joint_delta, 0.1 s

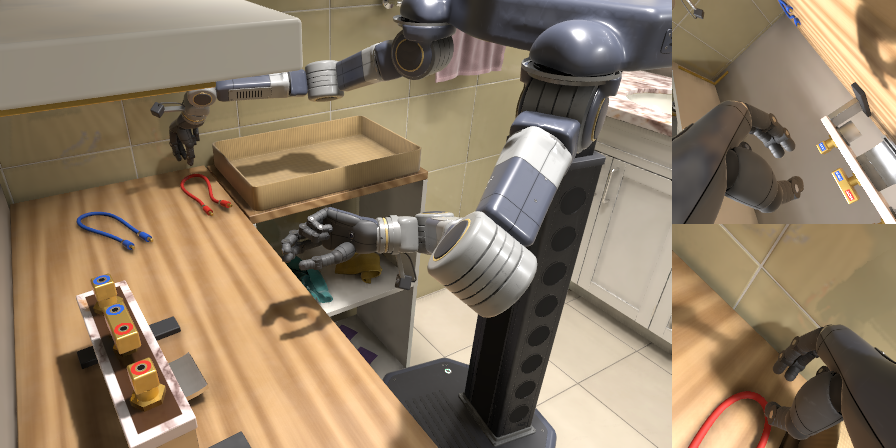R joints 57 69 -74 56 30 -76 69, 572 -560 887, 0 0 -100, 36 -93 0, 31, tips 15 24 124, 24 69 125, 6 70 125, -10 40 66, -21 39 60. L joints 34 68 -142 118 -48 -93 28, 449 99 959, 92 39 0, -39 92 0, 28, tips 15 -26 125, 24 -68 126, 7 -69 125, -10 -40 67, -21 -39 59. Torso joints 578. Base. Camera 625 783 1432, -29 -81 -50, -94 33 0

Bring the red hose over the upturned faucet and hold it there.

R494499501490495505506501t500500500i500500500m500500500l500500500 Lt500500500i500500500m500500500r500501500l500500500 B500500500
